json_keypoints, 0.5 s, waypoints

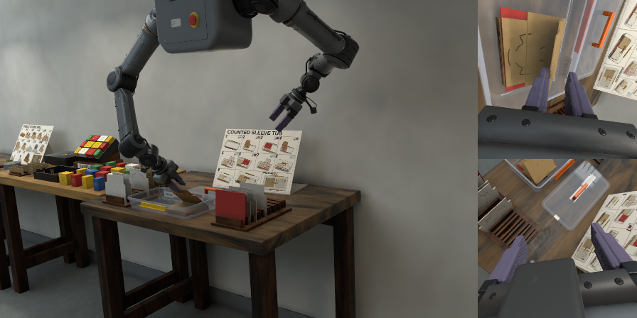R 389 71 1141, -39 56 -74, 53 79 32, 94. L 57 308 913, 67 8 -74, 74 9 67, 26. Base. Camera -1108 -1337 1398, 66 73 -19, 73 -68 -6
{"right": {"points": [435.7, 4.3, 1229.6, 359.3, 26.2, 1123.2, 419.5, 116.0, 1159.6]}, "left": {"points": [-22.8, 298.1, 1002.3, 74.1, 309.7, 928.8, 40.4, 305.6, 898.0]}, "base": [0.0, 0.0, 0.000]}

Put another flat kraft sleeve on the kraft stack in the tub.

{"left": {"points": [-40.2, 296.0, 964.4, 48.4, 306.6, 880.8, 11.0, 302.1, 853.5]}}
